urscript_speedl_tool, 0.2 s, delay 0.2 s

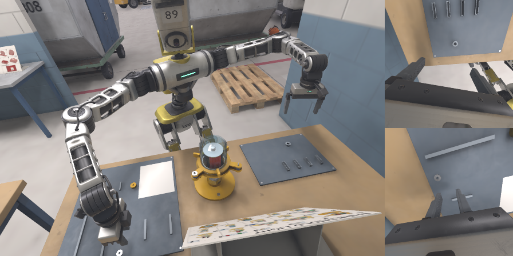R -276 610 248, 0 100 0, -14 0 99, 34. L 423 498 681, 0 100 0, -99 0 15, 110. Base. Camera 676, -6 63 78, 100 10 0

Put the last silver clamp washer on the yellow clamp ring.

speedl(in_tool([0.040, -0.039, 0.035, 0.01, -0.02, 0.18]), a=5) # right
rq_move(176) # right
speedl(in_tool([0.000, 0.000, 0.000, 0.00, 0.00, 0.00]), a=5) # left
rq_move(0) # left
set_base([0.000, 0.000, 0.00])
